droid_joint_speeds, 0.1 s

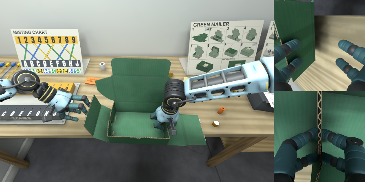R joints 108 32 -128 115 -91 57 165, 407 -115 30, 5 1 -100, -7 100 0, 0, tips 19 -7 132, 19 7 127, -19 7 110, -19 -8 110. L joints 93 74 -109 108 -55 58 105, 424 216 91, -3 -63 -78, 3 78 -63, 59, tips 19 38 120, 19 -38 120, -19 -38 120, -19 38 120. Torso joints 713. Base. Head 0 48. Camera 132 1 561, 66 0 -75, 0 -100 0

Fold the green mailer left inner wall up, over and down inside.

[0.00, 0.00, 0.00, 0.00, 0.00, 0.00, 0.00, 1.00, 0.000, 0.000, 0.000, 0.000, 0.000, 0.000, 0.000, 0.000, 0.000, 0.000, 0.000, 0.000, 0.07, -0.36, -0.20, 0.07, 0.04, -0.35, 0.19, 0.46, 0.000, 0.000, 0.000, 0.000, 0.000, 0.000, 0.000, 0.000, 0.000, 0.000, 0.000, 0.000, -0.001, 0.000, 0.000, 0.00, 0.00, 0.00]
